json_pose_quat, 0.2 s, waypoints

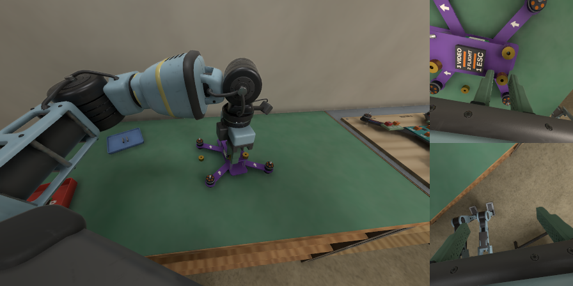R 366 -339 205, 0 0 -100, 0 -100 0, 110. L 493 69 78, -1 -1 -100, -84 -54 1, 25. Base. Head 19 44. Camera 216 27 389, 68 24 -69, 33 -95 0
{"right": {"position": [0.366, -0.339, 0.205], "rotation": [0.000, 1.000, 0.000, 0.000], "gripper": 0.110}, "left": {"position": [0.493, 0.069, 0.078], "rotation": [0.005, 0.877, -0.481, -0.002], "gripper": 0.025}, "base": [0.000, 0.000, 0.000], "head": [0.332, 0.761]}

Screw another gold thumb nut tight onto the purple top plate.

{"left": {"position": [0.492, 0.068, 0.078], "rotation": [0.005, 0.906, -0.423, -0.001], "gripper": 0.031}}
